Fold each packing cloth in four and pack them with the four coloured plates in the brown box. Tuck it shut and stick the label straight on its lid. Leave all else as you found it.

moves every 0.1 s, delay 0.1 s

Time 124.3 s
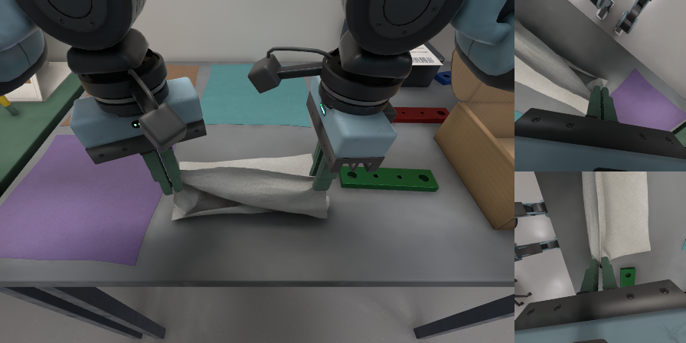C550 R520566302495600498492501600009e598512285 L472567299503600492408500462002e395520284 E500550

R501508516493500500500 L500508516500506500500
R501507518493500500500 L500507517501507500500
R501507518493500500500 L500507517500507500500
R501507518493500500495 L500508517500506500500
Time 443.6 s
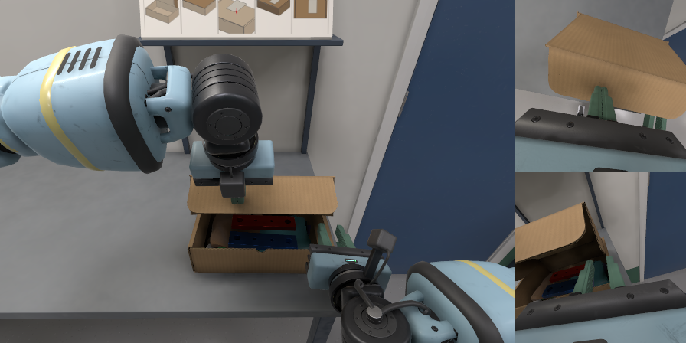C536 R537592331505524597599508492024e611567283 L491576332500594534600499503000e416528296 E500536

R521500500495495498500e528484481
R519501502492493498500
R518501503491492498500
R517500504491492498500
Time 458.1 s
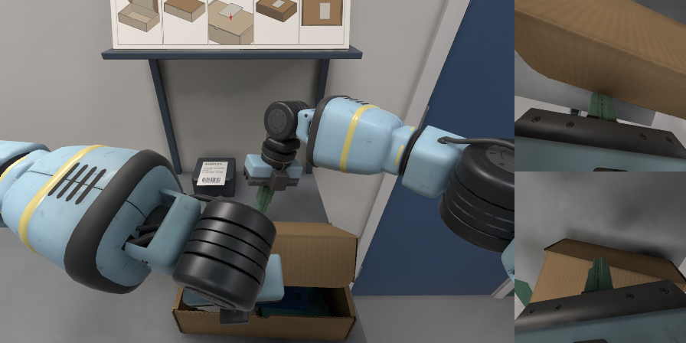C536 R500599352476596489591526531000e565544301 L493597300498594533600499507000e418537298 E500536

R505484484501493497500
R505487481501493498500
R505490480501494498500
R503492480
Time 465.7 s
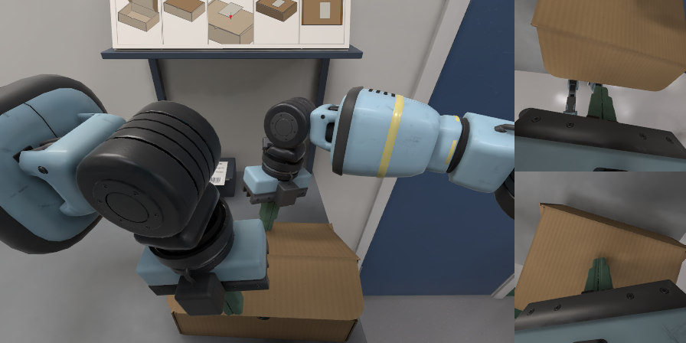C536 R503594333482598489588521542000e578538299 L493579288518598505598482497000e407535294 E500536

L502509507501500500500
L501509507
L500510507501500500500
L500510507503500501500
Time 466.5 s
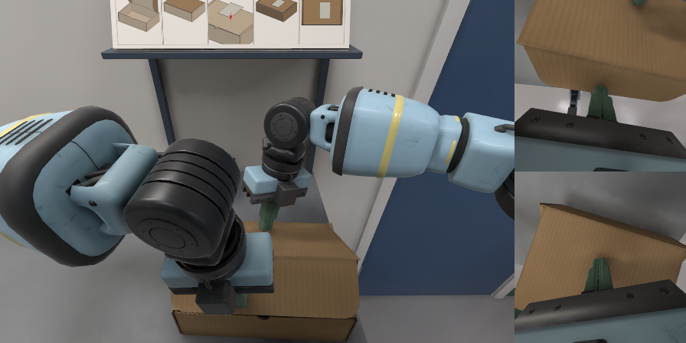C536 R503594334482598489588521542000e578538299 L494587294512598514599488496000e409538295 E500536

L500509510508499506500
L500508511509498506500
L500506511508498505500
L500504509506499503500
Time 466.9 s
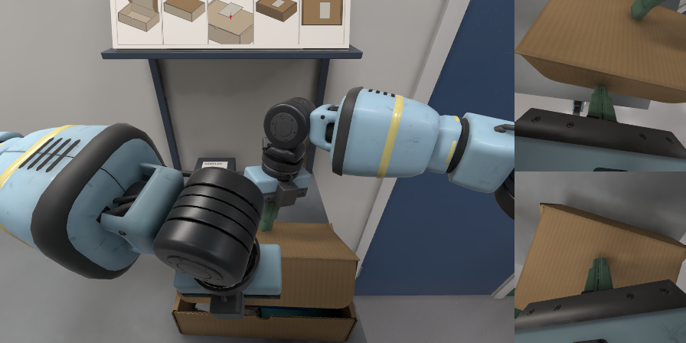C536 R503594334482598489588521542000e578538299 L494591298504596527600497497000e415536297 E500536

L500503507504499502500
hold
hold
hold
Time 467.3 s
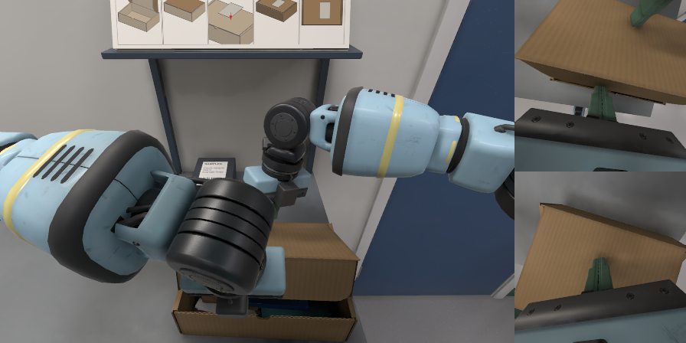C536 R503594334482598489588521542000e578538299 L494592300501595531600500498000e417536297 E500536

R500502498 L501502502
R500503498 L501504501
R500505497 L500506501
R500505497 L500508500
R500505497 L500509500
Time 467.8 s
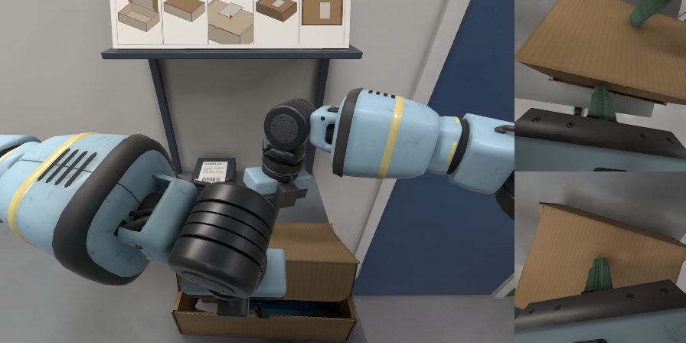C536 R502594333482598489588521542000e578538299 L494593300501595531600500498000e417536298 E500536

R500505497 L500508501
R500505497 L500507501
R500505497 L500507500
R500505497 L500507499e501500500
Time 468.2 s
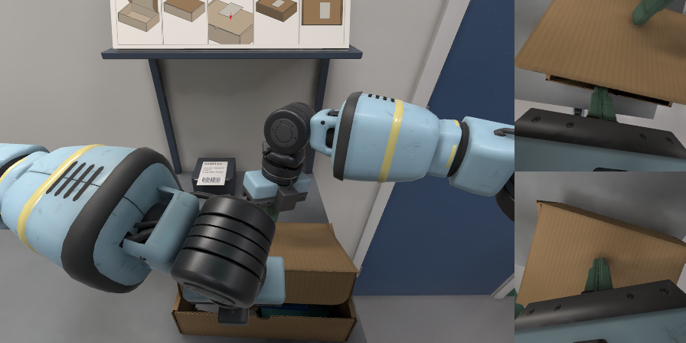C536 R502596333482598489588521542000e579539299 L494597299501595531600500498000e418538298 E500536

R500505497 L500507500
hold
hold
L500500501
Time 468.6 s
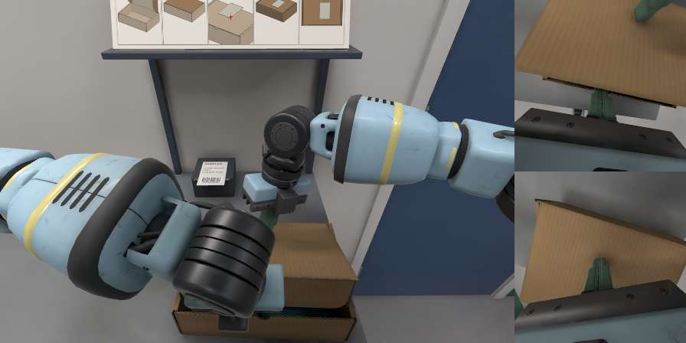C536 R502597332482598489588521542000e579539299 L494599299501595531600500498000e418539298 E500536

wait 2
R500503498 L500502500
R500505497 L500504500
L500505500
R500505497 L500505500
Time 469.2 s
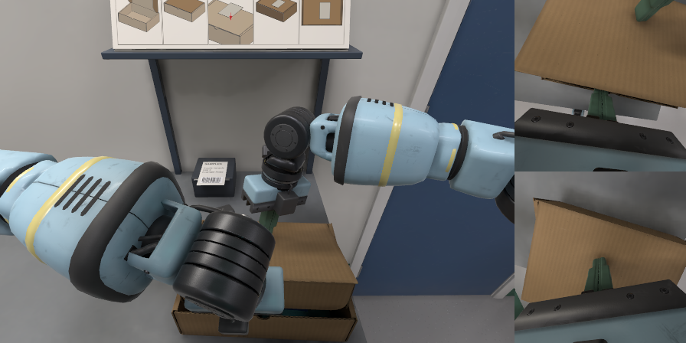C536 R502597332482598489588521542000e579539299 L494601299501595531600500498000e418540298 E500536

L500505500
R500505497e500499500 L500505499
L500505499
R500504497 L500504499
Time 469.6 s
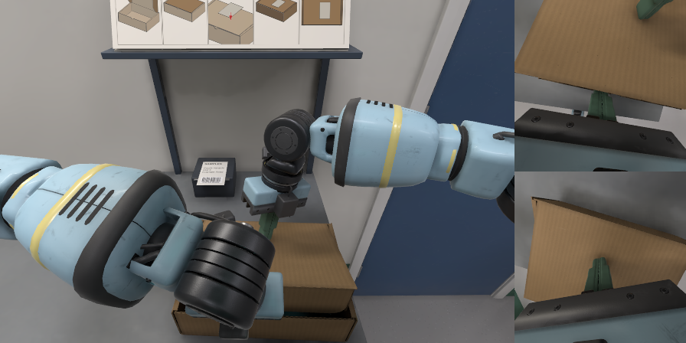C536 R502598331482598489588521542000e579539299 L494603298501595531600500498000e418541298 E500536

L500502500
R500503498
hold
hold
R500504498 L500499497
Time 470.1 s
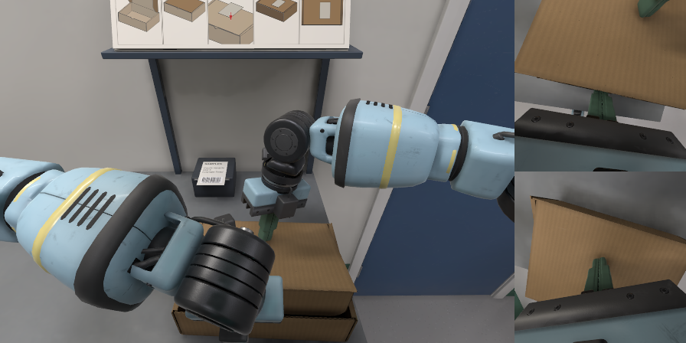C536 R502598331482598489588521542000e579539299 L494604298501595531600500498000e418542298 E500536

R500505497 L499498493
R500505497 L498494490
R500505497 L496490489
R500506497 L494486491501501500500
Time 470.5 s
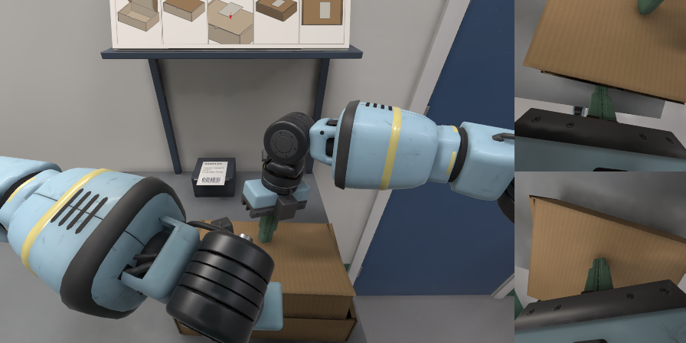C536 R502599331482598489588521542000e579539299 L493602294501595531600500498000e418541298 E500536

R500506497 L493483495502501500500
R500506497 L492483501502500500500
L492485505502500500500
R500504498 L495490505
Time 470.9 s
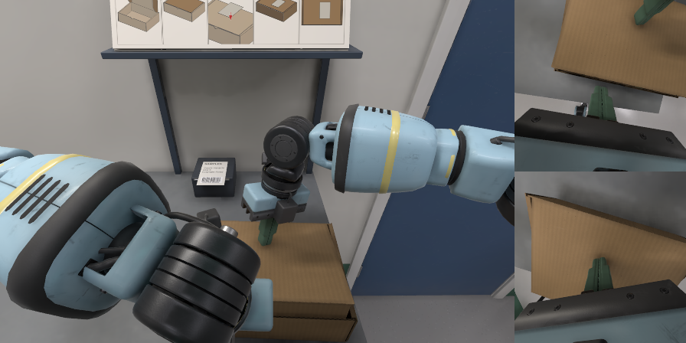C536 R502601330482598489588520542000e579540299 L490595293501594534600500497000e416537297 E500536

L498497502
hold
hold
R500504498
R500505498
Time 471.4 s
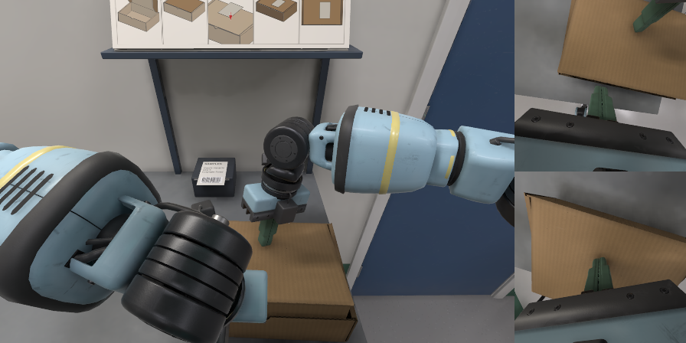C536 R502601330482598489588520542000e579540299 L489593294501594535600500497000e414536296 E500536

R500507497
R500507497
R500507498
R500506498
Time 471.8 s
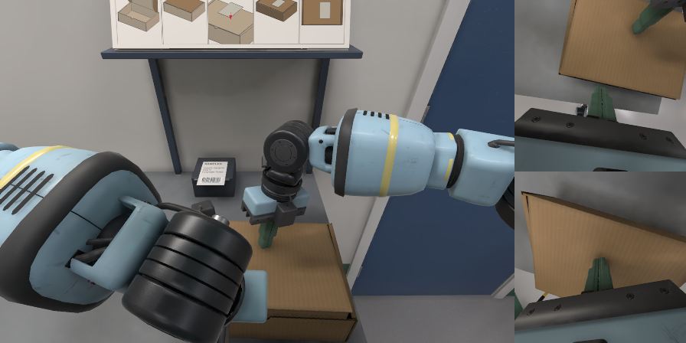C536 R502602330482598489588520542000e580541299 L489593294501594534600500497000e414536296 E500536

R500506498
R501507498
R501507498
R500506498
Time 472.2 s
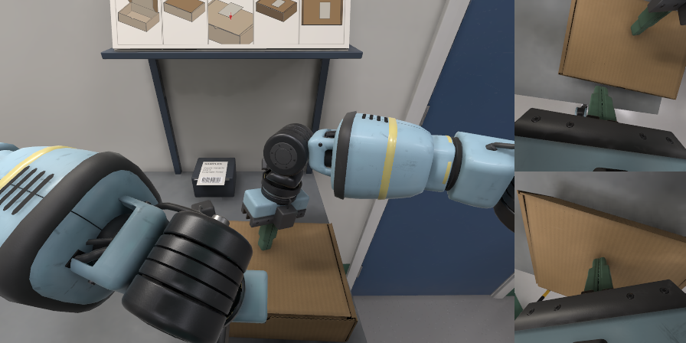C536 R502604330482598489588520542000e580542299 L489593294501594534600500497000e414536296 E500536

R500506498
R500506498
R500505498
hold
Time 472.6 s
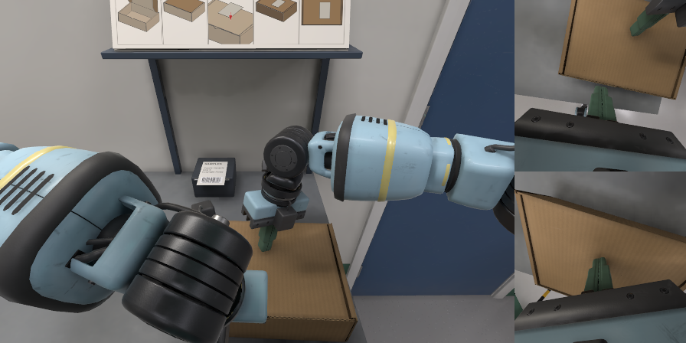C536 R502605330482598490588520542000e580543299 L489593294501594535600500497000e414536296 E500536

hold
R500499498
R500492498
R500487499
R501484502
R501484503e499490499
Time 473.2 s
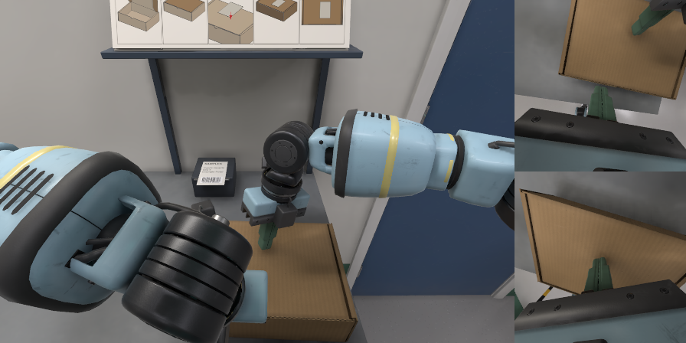C536 R502601330483598489588521542000e580541299 L489593294501594534600500497000e414536296 E500536

R500486503e499490499
R500492502
hold
hold
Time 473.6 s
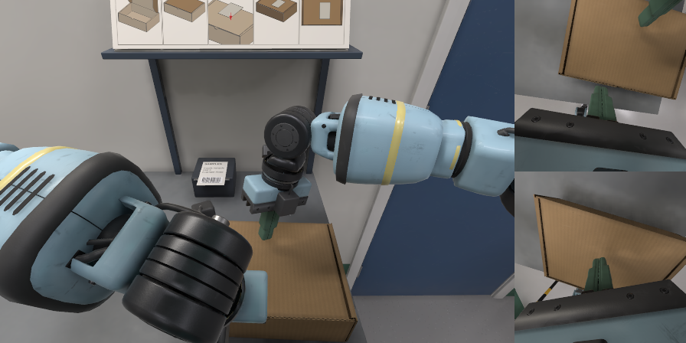C536 R503596331483598489588521542000e580538299 L489594294501594534600500497000e414536296 E500536

R500500500
R500499500 L500500500
R503497501 L498499503501501502500
R507493502 L496497506503503503500
R514486503 L493495511505506504500
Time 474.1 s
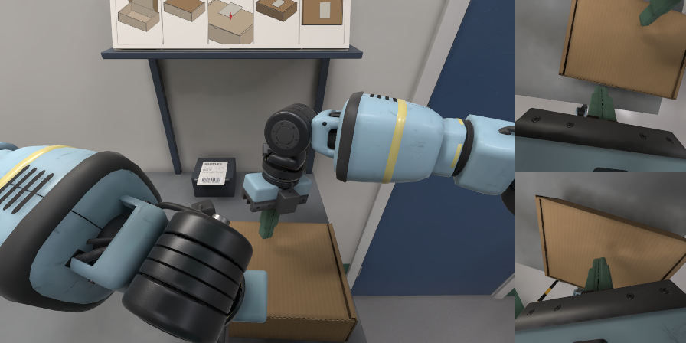C536 R504595331483598489588521542000e581537298 L488593295500593536600502496000e414535296 E500536

R520480505 L489493516507509506500e492488495
R523477506 L487492519508510508500
R523476506 L487493520509511508500
R523478506 L486494521509511508500
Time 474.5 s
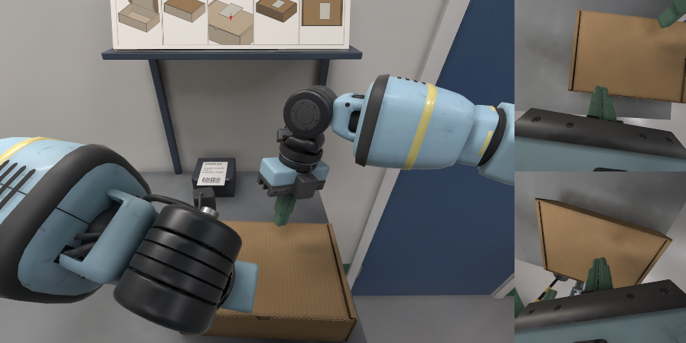C536 R511587333482598489588521542000e585534297 L484591301497590544598510485000e411532295 E500536

R522479506 L486494521509510508500
R516483504 L486495521509510507500
R510490502 L486497520509511507507
R504496501 L484498521509511508500
